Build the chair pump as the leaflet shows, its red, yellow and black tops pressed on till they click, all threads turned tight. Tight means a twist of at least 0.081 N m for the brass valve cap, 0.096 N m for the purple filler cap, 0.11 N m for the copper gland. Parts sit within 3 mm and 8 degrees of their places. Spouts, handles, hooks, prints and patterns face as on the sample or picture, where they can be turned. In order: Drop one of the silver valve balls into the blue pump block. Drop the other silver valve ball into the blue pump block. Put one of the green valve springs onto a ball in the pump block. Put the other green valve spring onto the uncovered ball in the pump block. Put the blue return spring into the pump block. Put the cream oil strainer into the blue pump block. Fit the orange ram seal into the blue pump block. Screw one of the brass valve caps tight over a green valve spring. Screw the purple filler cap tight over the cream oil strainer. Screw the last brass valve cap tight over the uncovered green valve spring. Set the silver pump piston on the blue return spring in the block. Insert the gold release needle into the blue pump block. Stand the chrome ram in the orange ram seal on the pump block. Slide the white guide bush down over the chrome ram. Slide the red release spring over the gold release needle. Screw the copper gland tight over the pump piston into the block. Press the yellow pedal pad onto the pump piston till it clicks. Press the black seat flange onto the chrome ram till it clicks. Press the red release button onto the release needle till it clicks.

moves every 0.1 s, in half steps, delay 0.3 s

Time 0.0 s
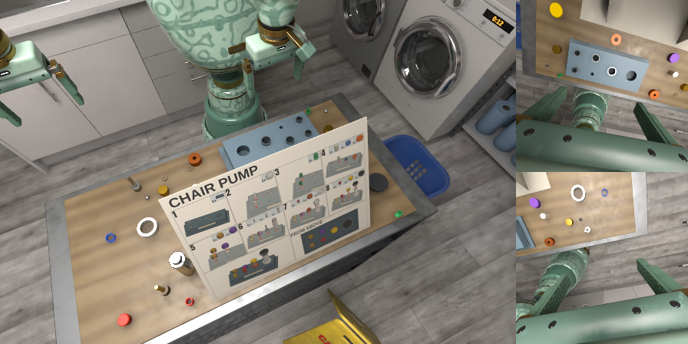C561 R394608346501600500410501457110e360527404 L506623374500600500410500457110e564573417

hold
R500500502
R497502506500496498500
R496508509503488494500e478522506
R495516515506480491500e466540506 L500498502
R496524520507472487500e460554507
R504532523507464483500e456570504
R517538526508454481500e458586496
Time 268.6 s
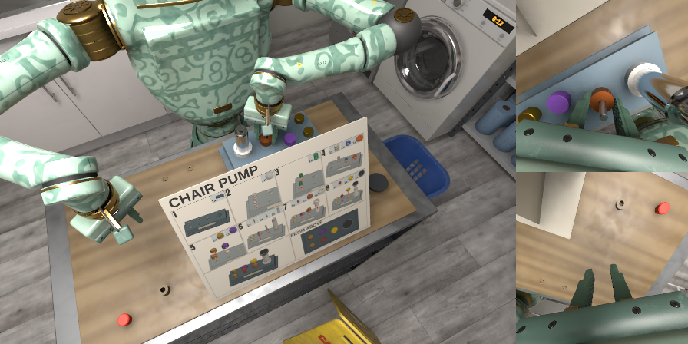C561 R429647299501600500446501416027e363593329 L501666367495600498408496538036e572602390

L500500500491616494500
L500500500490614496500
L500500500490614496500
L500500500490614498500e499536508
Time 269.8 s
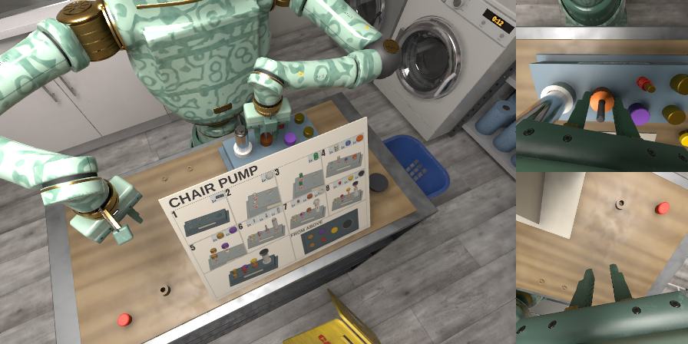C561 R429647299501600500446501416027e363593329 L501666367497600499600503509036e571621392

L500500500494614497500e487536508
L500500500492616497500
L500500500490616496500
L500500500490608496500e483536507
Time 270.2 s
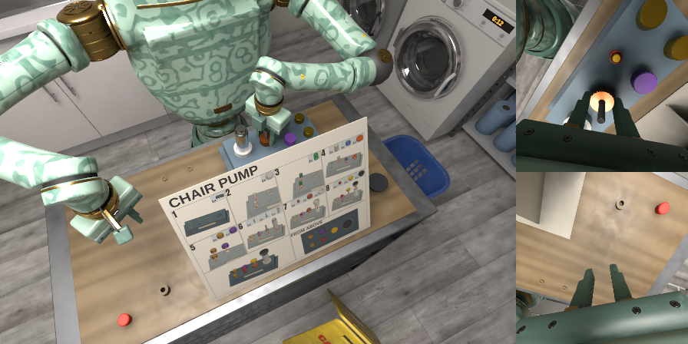C561 R429647299501600500446501416027e363593329 L501666367495600499569502428036e569628394

L500500500494566497500
L500500500496522499500
hold
hold
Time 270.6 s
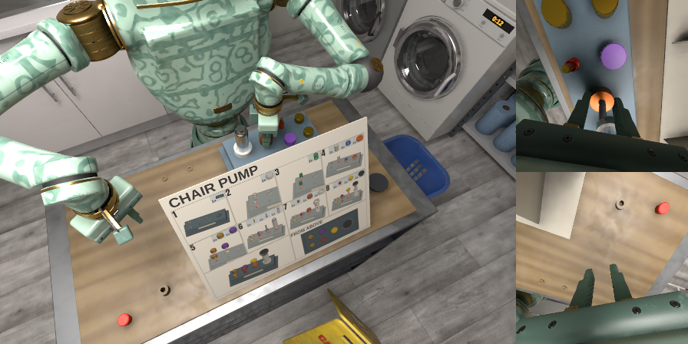C561 R429648299501600500446501416027e363593329 L501666367496600499490499401036e565636396

L500500500496498501510
hold
hold
hold
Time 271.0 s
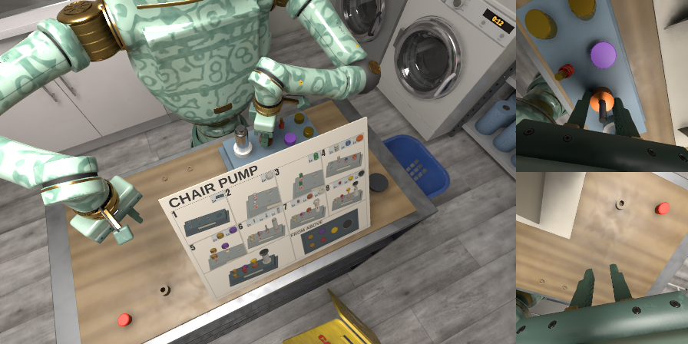C561 R429647299501600500446501416027e363593329 L501666367496600500480499402036e565636396

L500498502500492500500
L500500502502452500500
L500500500504410503500
L500498500504392503500e513470494
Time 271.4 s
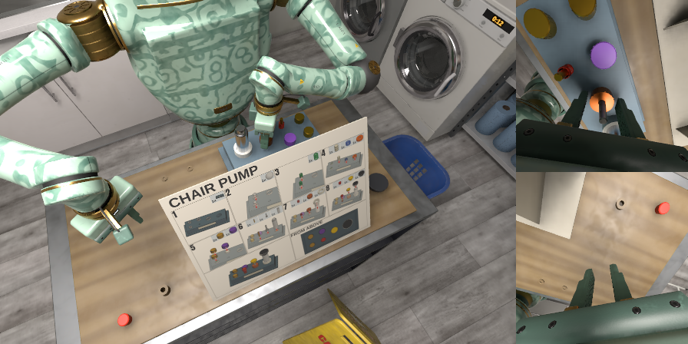C561 R429647299500600500446501416027e363593329 L501666367495600498481497402046e565637396

L500498502504388503500
L500500502506388503500
L500500500506388503500e511470494
L500498500506388503500
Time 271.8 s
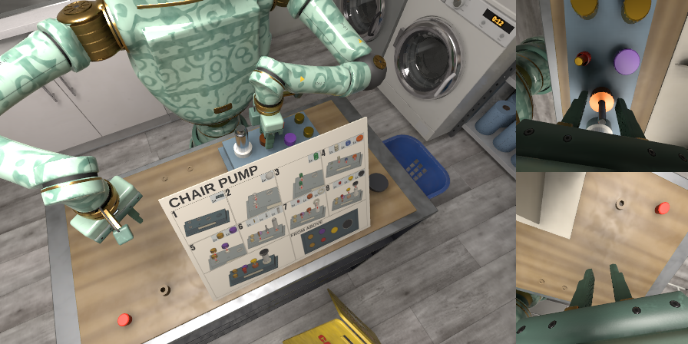C561 R429647299500600500446501416027e363593329 L501666367496600498537499407046e567632395

L500498502504388503500
L500498502504388503500e509472495
L500498500505386505500
L500500500505386505500
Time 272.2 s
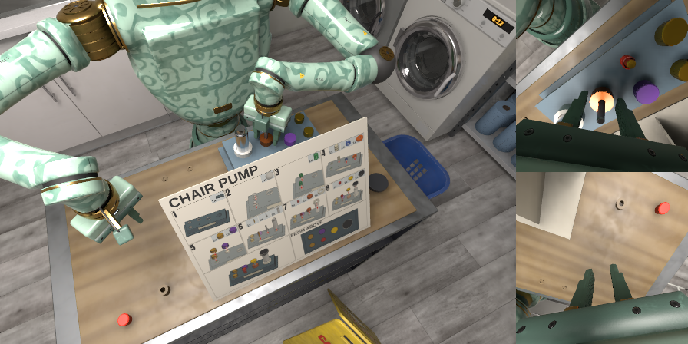C561 R429647299500600500446501416027e363593329 L501666367496600498595503468046e570625394

L500500502506390503500
L500498502506388503500e503472492
L500498500506388503500
L500498500506388503500
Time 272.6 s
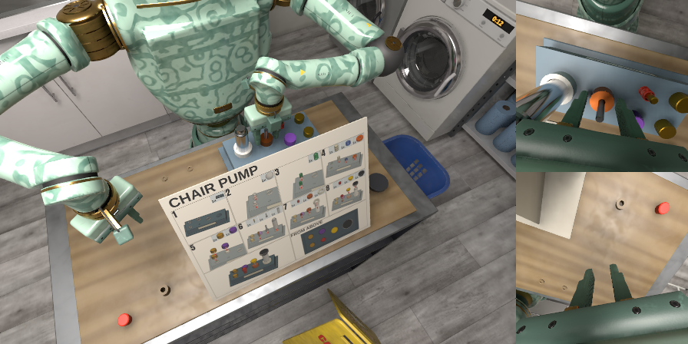C561 R429647299500600500446501416027e363593329 L501666367495600498585505552046e572618393

L500498502506388503500e501474496
L500500502506388503500
L500500500506390503500
L498498500506390503500e497474493
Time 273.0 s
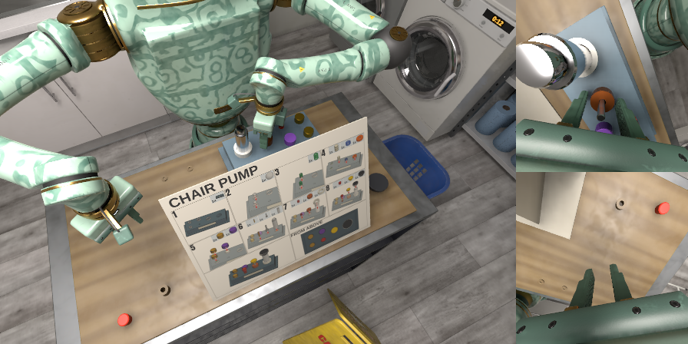C561 R429647299500600500446501416027e363594329 L501666367495600498516503599046e573611391

L498498502506388503500
L500498502504388503500
L500498502504386503500e500478498
L500500500505388505500
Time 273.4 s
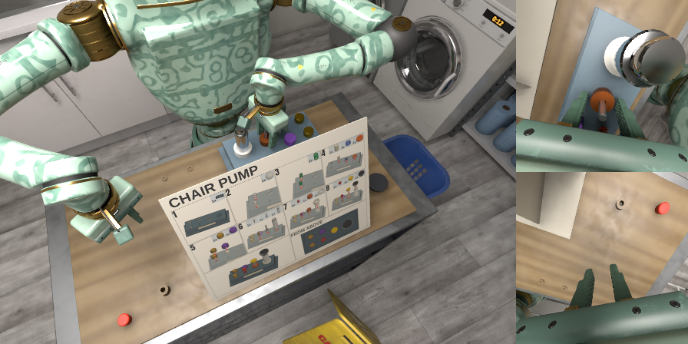C561 R429647299500600500446501416027e363593329 L501666367495600498436499576046e573605390

L502500500505388505500
L500498500506388503500
L500498502506394503500
L500500502504420503500
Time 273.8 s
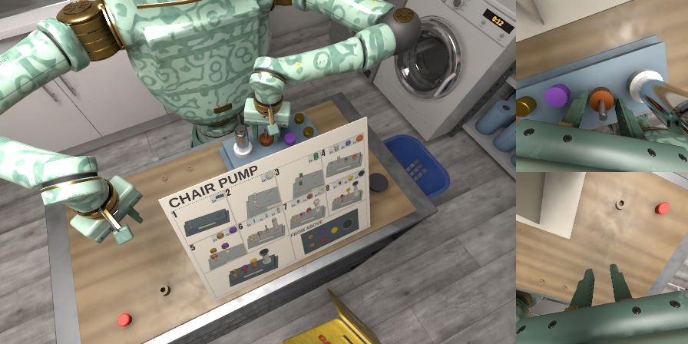C561 R429647299501600500446501416027e363593329 L501666367495600497400495501046e572600389

L500500502502450500483
L500498500502476500500
L500498500e500506500
hold
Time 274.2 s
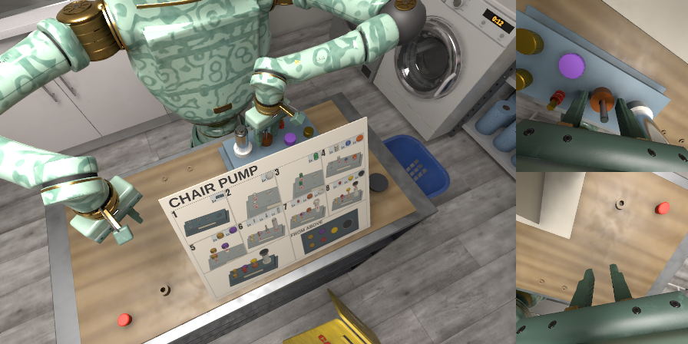C561 R429647299500600500446501416027e363593329 L501666367496600497427495431046e571593389

L500498500498510502500
L500498500496550499500
L500500500494594497500
L500500500492612499500
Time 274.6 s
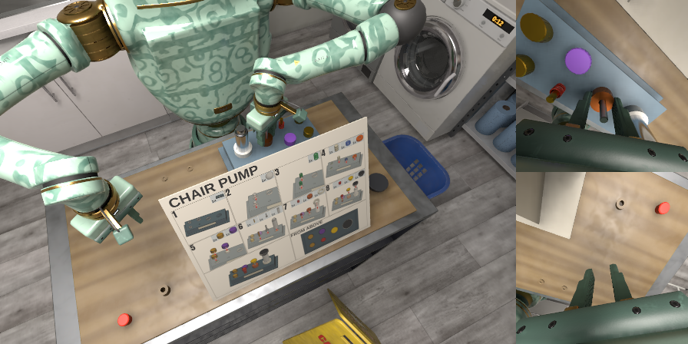C561 R429648299500600500446501416027e363594329 L501666367496600498435496424034e571593388

L500500500492616499500e507534507
L500500500492616499500
L500500500494616499500
L500500500494614499500
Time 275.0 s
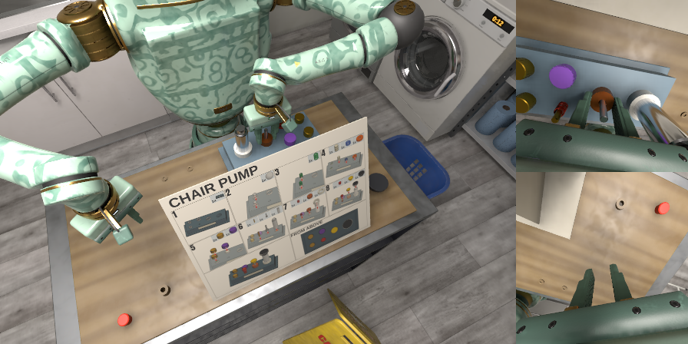C561 R429647299501600500446501416027e363593329 L501666367496600499404496473034e571597388

L500500500494614497500e503532507
L500500500492616497500
L500500500492616497500
L500500500492616497500
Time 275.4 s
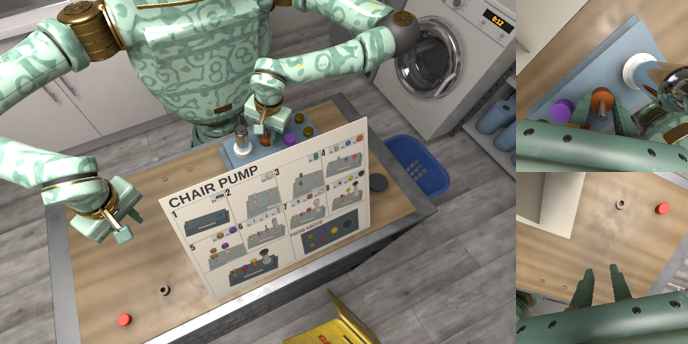C561 R429647299501600500446501416027e363594329 L501666367495600498418497558034e573603390

L500500500490614496500e497530504
L500500500490616496500
L500500500490616496500
L500500500490616498500e497534508
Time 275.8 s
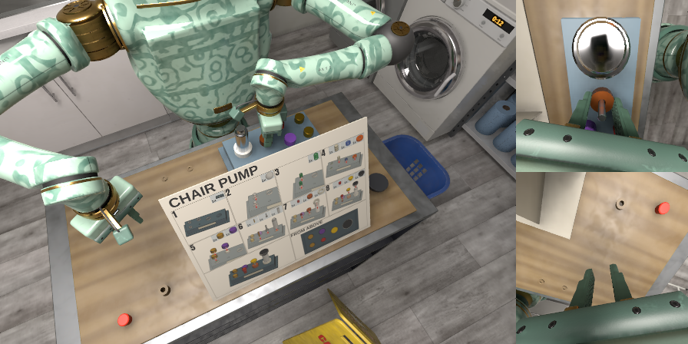C561 R429648299501600500446501416027e363593329 L501666367495600499493500600034e573609391

L500500500490614498500
L500500500490616500500
L500500500492616501500e496540512
L500500500492614501500
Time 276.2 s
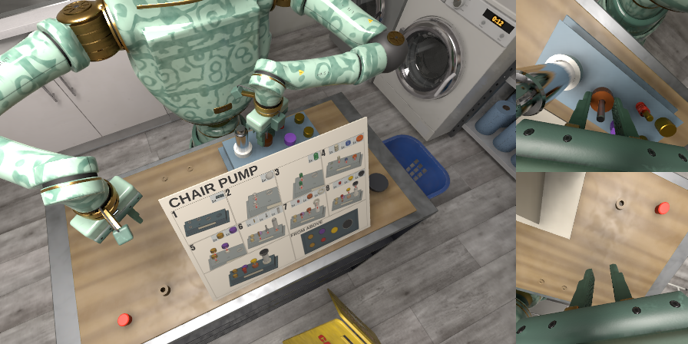C561 R429647299501600500446501416027e363593329 L501666367496600500573503568034e572616391

L500500500492614499500
L500500500492616499500e490538513
L500500500494616499500
L500500500494616497500
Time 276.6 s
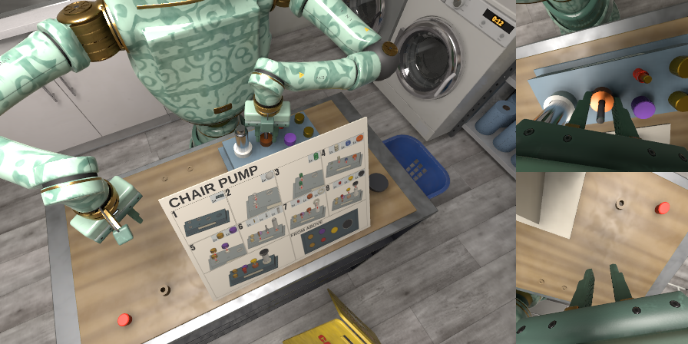C561 R429648299501600500446501416027e363594329 L501666367496600499599504487034e570623393

L500500500492616497500e485536508
L500500500492614497500
L500500500492608497500
L500500502502482500500e502496498
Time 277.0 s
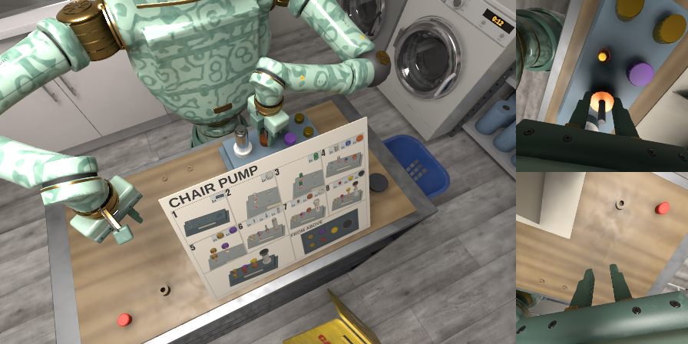C561 R429647299501600500446501416027e363593329 L501667367495600499551501414034e568630395

hold
hold
hold
L500500502500500500500
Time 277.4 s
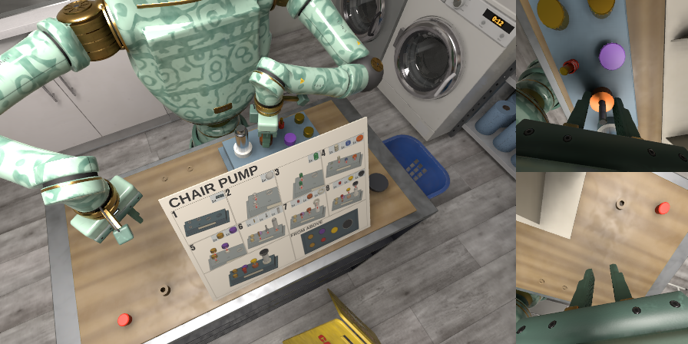C561 R429647299500600500446501416027e363593329 L501667367495600499511499401037e567634396

L500500502500506500500
L500500502498540500500
L500500502496570499500
L498500502496560499500
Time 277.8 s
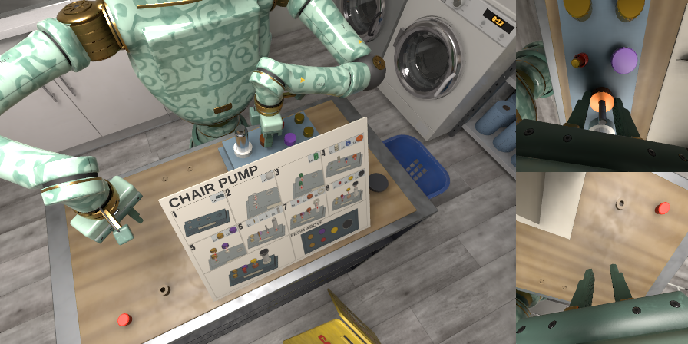C561 R429647299500600500446501416027e363593329 L501667367495600499520500402036e567633396

L498498502496538499500
L500498502498520500500
L500500502498508500500
hold
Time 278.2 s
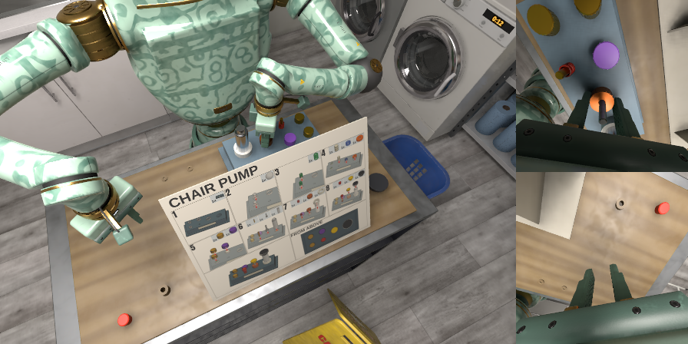C561 R429647299500600500446501416027e363593329 L501667367495600499482498402037e566636396

L500500502500502500504
hold
hold
L500500502500502500511
hold
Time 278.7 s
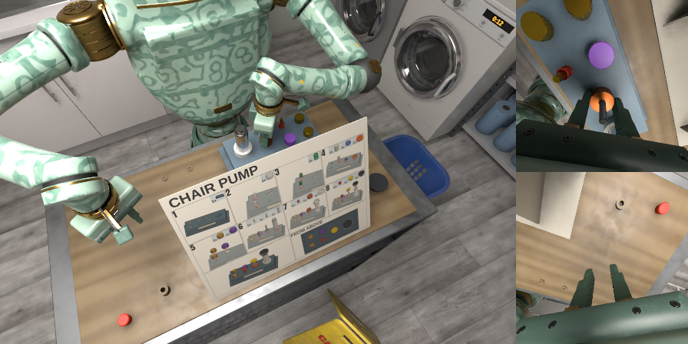C561 R429647299500600500446501416027e363593329 L501667367495600499477498403036e565636396

L500498500
hold
hold
hold
L500488500
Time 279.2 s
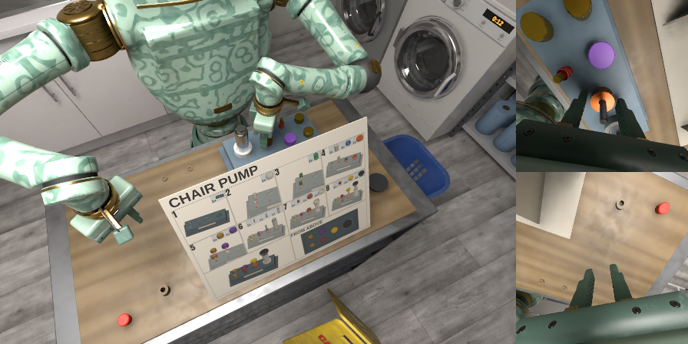C561 R429647299500600500446501416027e363593329 L501667367495600499476498403047e565636396

L500472500
L500456502e505464481
L502446502500498500500
L507444505500492500500
L521448507500484500500
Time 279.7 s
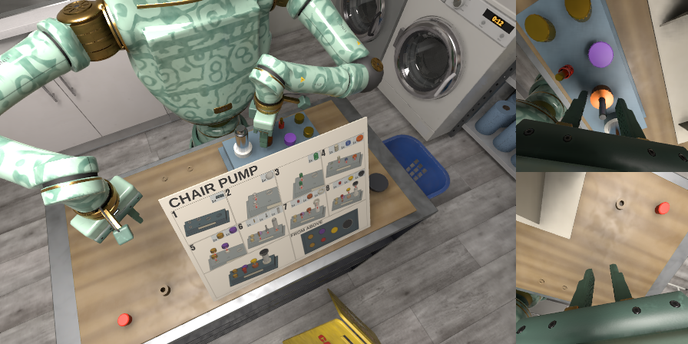C561 R429647299500600500446501416027e363593329 L501664367495600499476498403047e566633395

L552462518502468500500
L582476529504450499507
L598488534504436499500
L602494534504426499500
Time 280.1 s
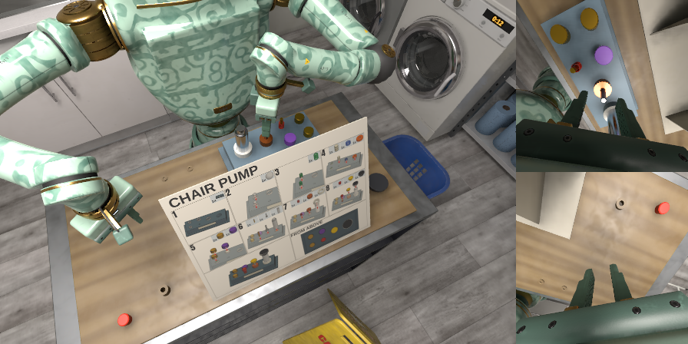C561 R429648299501600500446501416027e363593329 L503652368495600498482497402047e570622392

L600500534504424499500e553482610
L599504530504422499500
L598508524502420498500
L595514515503422496500
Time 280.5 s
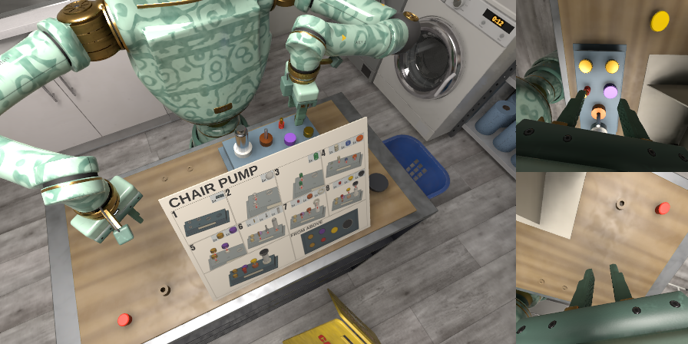C561 R429647299501600500446501416027e363593329 L523648375496600499528500404054e585614411

L595522503503424496500
L591530486502424498500
L575538459502424498500
L555548434502428498500
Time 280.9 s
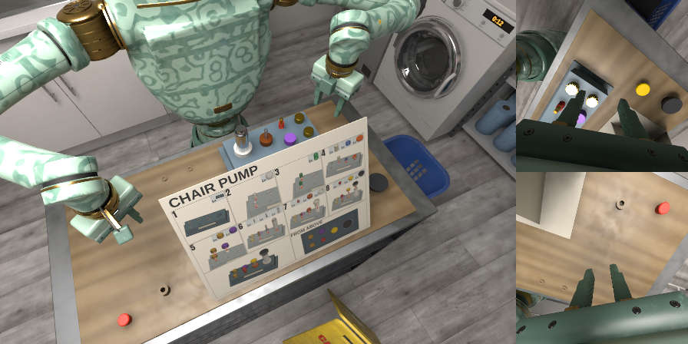C561 R429647299501600500446501416027e363593329 L545650380498600499578501437054e592610434

L529556418501436496500
L509558418499448496500
L499552443498470498500
L496542475
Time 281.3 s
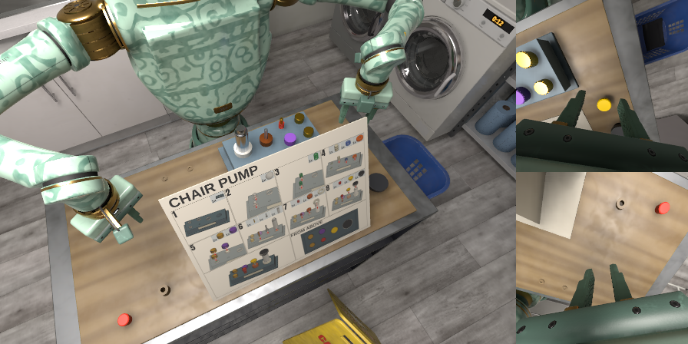C561 R429647299500600500446500416027e363593329 L562659372498600501600502491054e592612437

L495526491
hold
hold
hold
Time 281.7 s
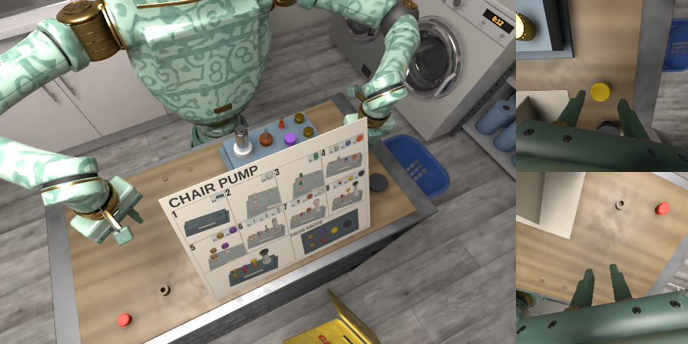C561 R429647299500600500446500416027e363593329 L563670360500600501599500516054e589619427

L498514502
L497530504
L498532502
L498524500
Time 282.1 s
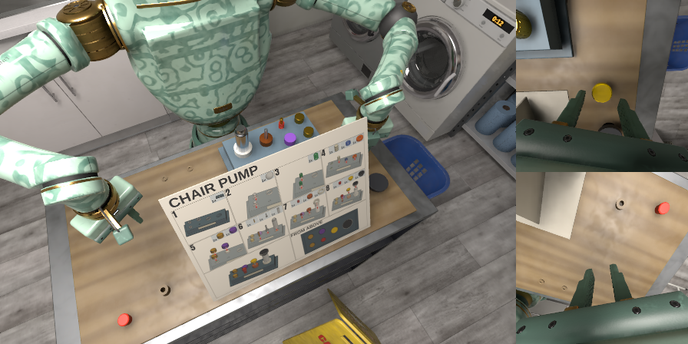C561 R429647299500600500446501416027e363593329 L563672359500600501599500515054e589620426

L500512500
L500504502
hold
L500498502500500500472
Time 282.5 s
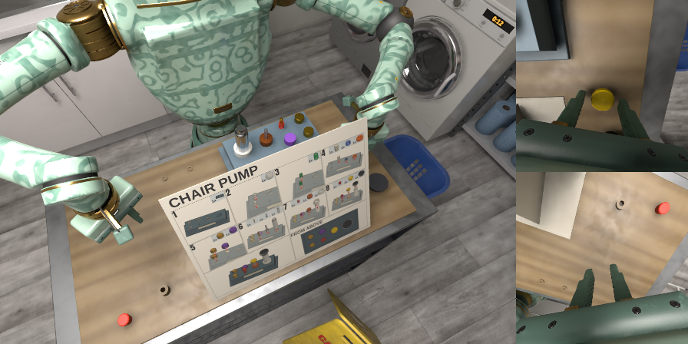C561 R429647299500600500446501416027e363593329 L563678359500600501599500515054e588623427

hold
hold
L500500500
hold
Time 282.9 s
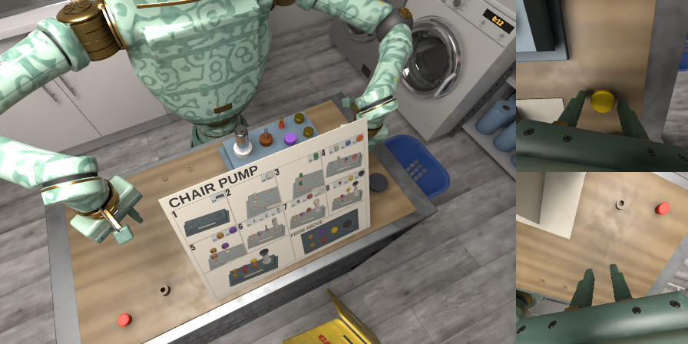C561 R429647299500600500446501416027e363593329 L563679360500600501599500515039e588623427

hold
L500476500500494500500
L498448502498488500500
L493424503498480500500
L489406504498470500500
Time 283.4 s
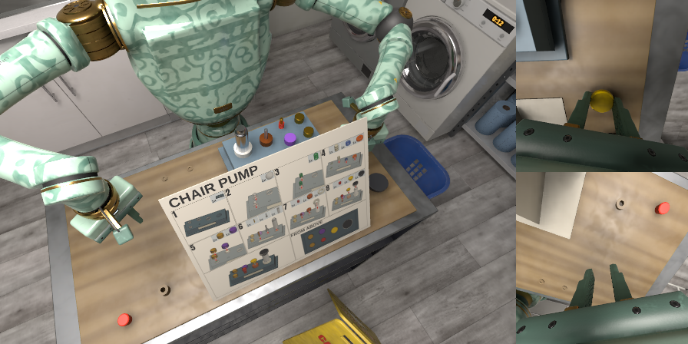C561 R429647299500600500446501416027e363593329 L563678360500600501599500516036e588623427

L481404505498464500500
L472412510498462500500
L461424514500462500500
L451438516500462502500
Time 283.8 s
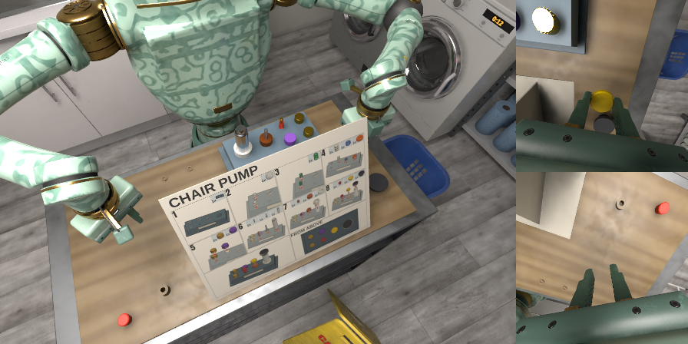C561 R429647299500600500446501416027e363593329 L561660360501600498594500534036e590615426

L438454521500462502500
L427470525500462502500
L421480526502462502500
L419484524502462502500
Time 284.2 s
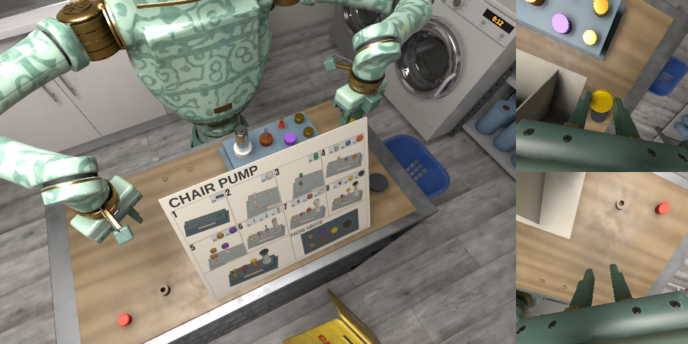C561 R429647299500600500446501416027e363593329 L552645363502600497580500560036e591604424

L414486519502462502500
L406488516504462503500
L400496506504464503500
L395506496504468503500
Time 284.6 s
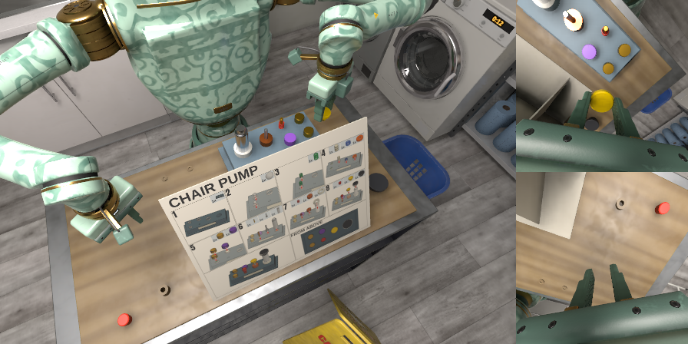C561 R429647299500600500446500416027e363593329 L534640368502600497559501580036e589596417

L396520492502480502500
L406532491e440514422
L440538497
L472538498
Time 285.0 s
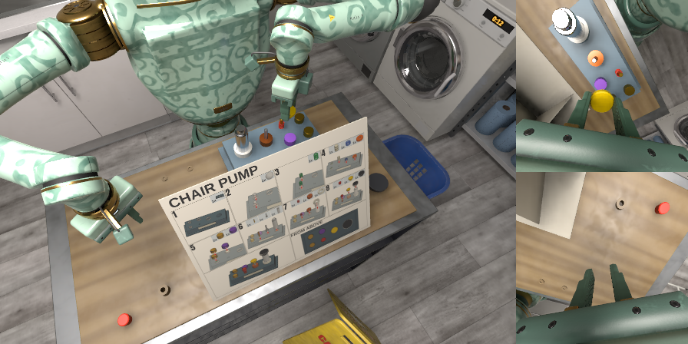C561 R429647299500600500446500416027e363593329 L512640368502600500537499593036e580588400

L492526499
L498508500500500502500
hold
hold
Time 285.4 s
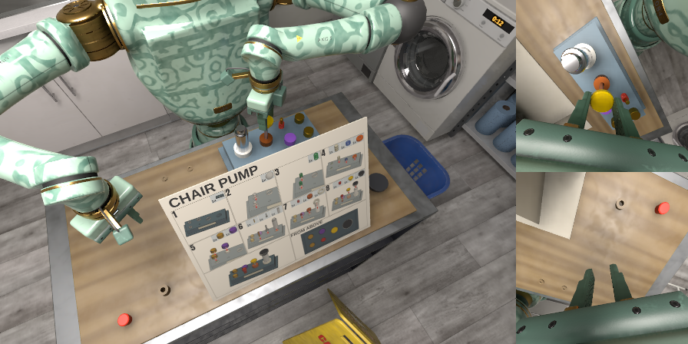C561 R429647299500600500446501416027e363593329 L501648367501600500536500593036e570592388

hold
L500504500
L500508500
L498508500
L498508500
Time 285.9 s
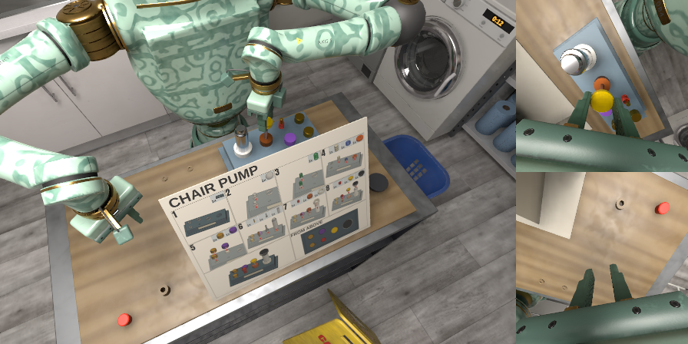C561 R429647299501600500446501416027e363593329 L501649367500600500536500593036e570593388

L500508500
L502508500
L500510502
L500510502
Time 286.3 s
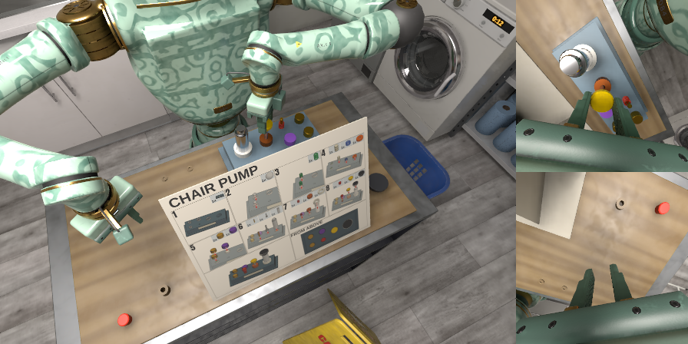C561 R429647299500600500446501416027e363593329 L501651367500600500536500593036e570595387

L500510502
L500508502
L500508502
L500508502
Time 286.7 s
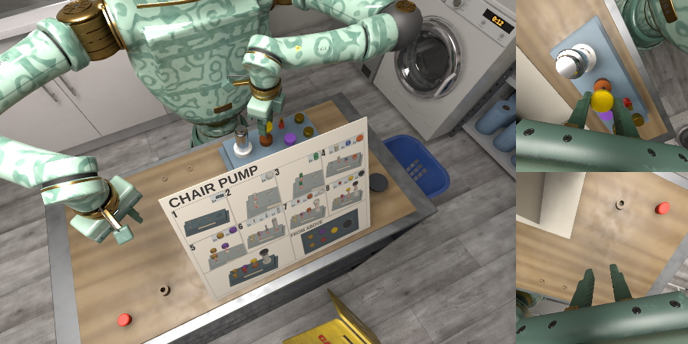C561 R429647299501600500446501416027e363593329 L501653367500600500536500593036e570596387

L500510500
L500514500
hold
L500500500
